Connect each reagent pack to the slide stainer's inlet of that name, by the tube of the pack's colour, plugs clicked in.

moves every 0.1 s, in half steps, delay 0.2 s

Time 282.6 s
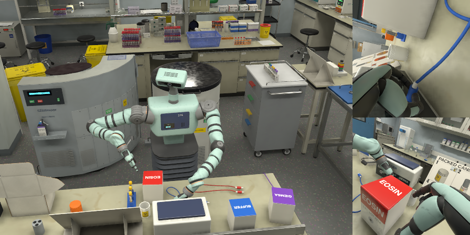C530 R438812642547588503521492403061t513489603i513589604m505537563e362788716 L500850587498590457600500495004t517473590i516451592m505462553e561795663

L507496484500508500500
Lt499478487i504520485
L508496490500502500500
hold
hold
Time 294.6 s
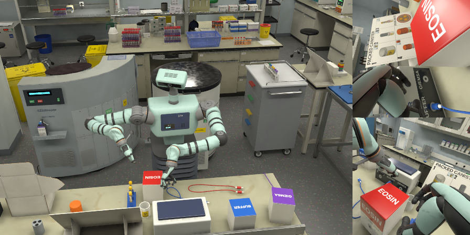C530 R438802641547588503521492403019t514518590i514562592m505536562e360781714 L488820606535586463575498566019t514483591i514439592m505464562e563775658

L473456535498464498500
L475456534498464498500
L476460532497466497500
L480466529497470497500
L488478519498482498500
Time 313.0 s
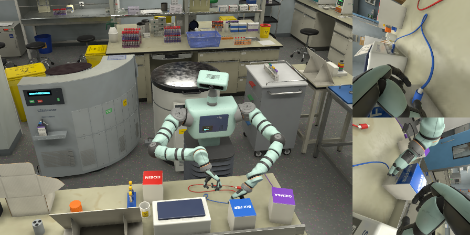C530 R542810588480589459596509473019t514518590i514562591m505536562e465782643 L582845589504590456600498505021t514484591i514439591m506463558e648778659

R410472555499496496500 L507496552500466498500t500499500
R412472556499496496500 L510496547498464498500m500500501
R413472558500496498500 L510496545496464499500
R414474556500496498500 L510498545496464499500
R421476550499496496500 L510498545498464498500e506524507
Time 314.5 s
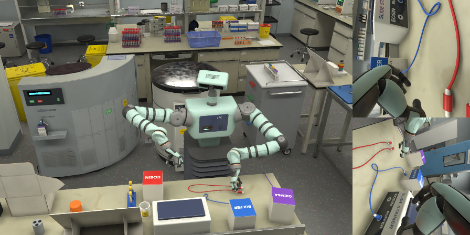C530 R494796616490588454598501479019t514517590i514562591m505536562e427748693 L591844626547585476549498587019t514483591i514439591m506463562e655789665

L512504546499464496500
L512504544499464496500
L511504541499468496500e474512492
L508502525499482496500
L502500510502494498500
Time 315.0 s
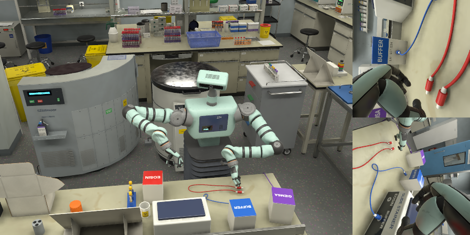C530 R494796616490588454598501479019t514517590i514562591m505536562e427748693 L594845638553584489520500598019t514483591i514439591m506463562e649798665

hold
hold
hold
hold
R503496503 L503500503
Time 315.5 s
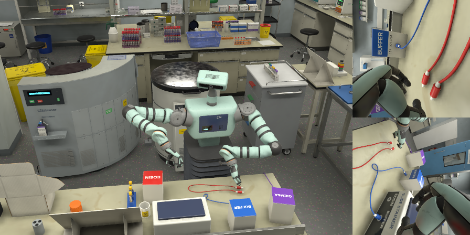C530 R494796616490588454598501479019t514517590i514562591m505536562e427748693 L595845642556583495509500600019t514483591i514439591m506463562e647797664

R505496503 L503500505
hold
hold
hold
L501520504500498500500t500498500i500502500e494504499
L499542506t500494498i501506498m500500498e490510500
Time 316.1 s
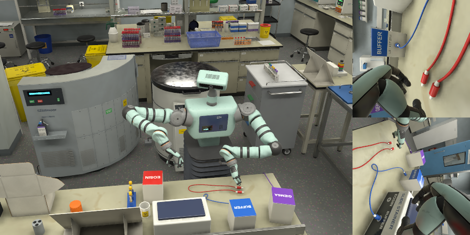C530 R495796616490588454598501479019t514517590i514562591m505536562e427749692 L595846642556583495509500600019t514483591i514439591m506463562e647797664

R500498502 L499544506498498500500t500498499i500502499m499500500e491516504
L501538504t500493498i501506498m500500498
L501530504t500502501i500498501m500500501
L501520504t500502501
L500508502
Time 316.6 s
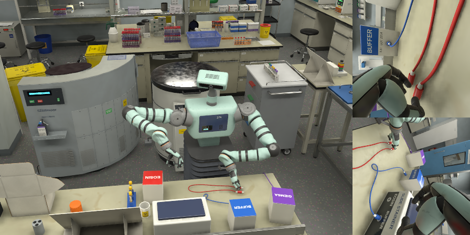C530 R495796616490588454598501479019t514517590i514562591m505536562e427749692 L595856643556583496507500600011t514477589i515444590m505463561e645800665

hold
hold
hold
hold
hold
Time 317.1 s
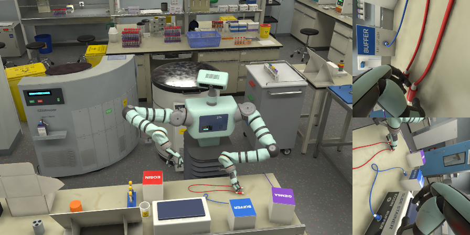C530 R495796616490588454598501479019t514517590i514562591m505536562e427749692 L595858643556583496507500600016t514480590i514441591m505463562e645802665

hold
hold
L504498499t500495500i500505500
L506498499
hold
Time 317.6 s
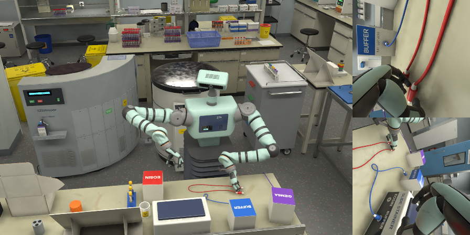C530 R495796616490588454598501479019t514517590i514562591m505536562e427749692 L595858643556583496507500600016t514480590i514441591m505463562e645802665

L502498502i500505500
hold
Lt500498500i500505500
Li501505500
Lt501498499i501503499
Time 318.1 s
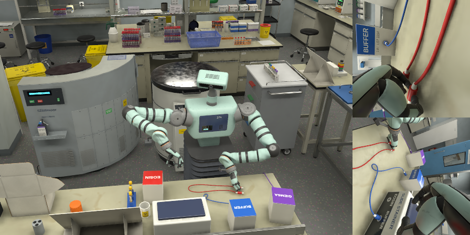C530 R495796616490588454598501479019t514517590i514562591m505536562e427749692 L596858642556583496507500600007t514475590i515448591m505463562e645802665

Lt501489494i502511493m500500498
Lt503481489i504517487m500500497
Lt503479487i505519485
Lt503478487i505521485m500500497
L502492502500502500500t503477486
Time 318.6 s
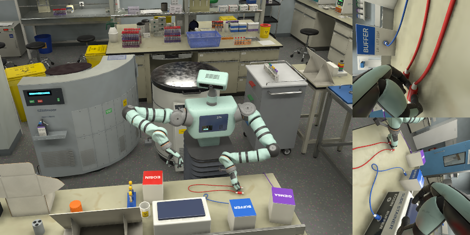C530 R495796616490588454598501479019t514517590i514562591m505536562e427749692 L596858642556583496507500600005t515474590i515450591m505463560e645802665

L501470496500506500500m500500497
L500446490500514500500t502477485i505521484
L500436482500524500500
L501434475500530502500m500500498
L500436471502534502500
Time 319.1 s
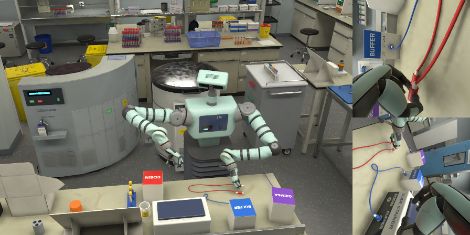C530 R495796616490588454598501479019t514517590i514562591m505536562e427749692 L595851640555583491515500599004t516474591i515450592m505463556e647798664

L499438467502536502500
L501440467500536502500m500500498
L500440465500536502500
L500440465500534502500
L500440465500534502500e532440515
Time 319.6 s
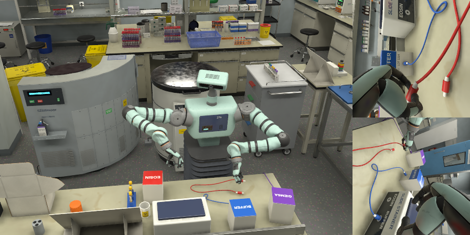C530 R495796616490588454598501479019t514517590i514562591m505536562e427749692 L595836631549584477544499590003t516473590i515451592m505463554e656782664

L500440465502536502500
L500438465502536502500
L501438467500536502500
L502442471500536502500
L502462483500536502500
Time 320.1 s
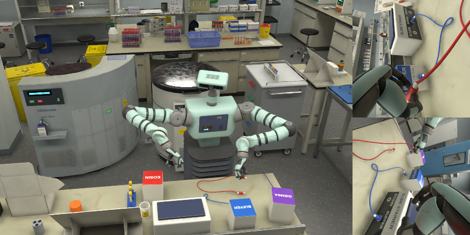C530 R495796616490588454598501479019t514517590i514562591m505536562e427749692 L594818620537585462574498568003t516472590i515451592m505463553e665766669

L502488491500536502500
L504520483500534502500
L508546472502534502500
L509554465502536502500
L506554464500536502500
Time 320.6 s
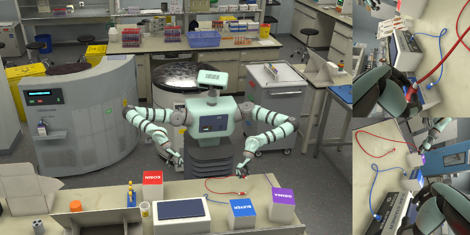C530 R495796616490588454598501479019t514517590i514562591m505536562e427749692 L594815613521585452592499539003t515472590i515451592m505463553e670762674

L505546468500530502500
L505534474500524502500
L503518487498514500500
L502502498498506500500
hold
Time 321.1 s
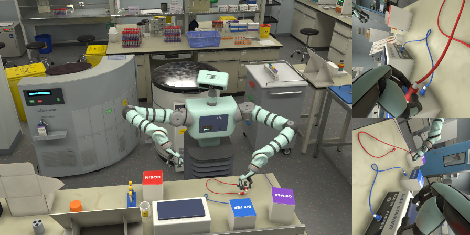C530 R495796616490588454598501479019t514517590i514562591m505536562e427749692 L594828604506586450599500513003t515472590i515451591m505463553e668766672

L501498504
hold
Lt502479487i505521484m500499499 B499494500
B498483500
B496472500
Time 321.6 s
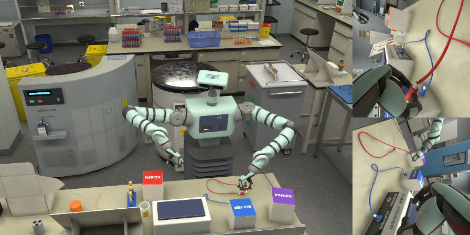C530 R495796616490588454598501479019t514517590i514562591m505536562e427749692 L594829604505586449599500511003t515472590i515451591m505463553e668767672

B494462500
B492452500
B491445500
B491440500
B491437500
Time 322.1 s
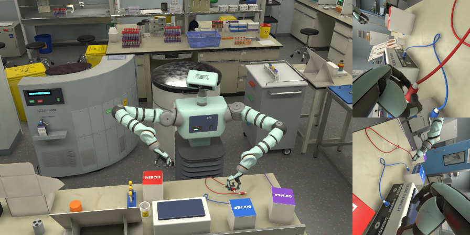C530 R475796616489588454598501479019t514517590i514562591m505536562e410748693 L574829604505586449599500511003t515472590i515450592m505462552e651767672

B491437500
B491440500
B491444500
B492450500
B494458500
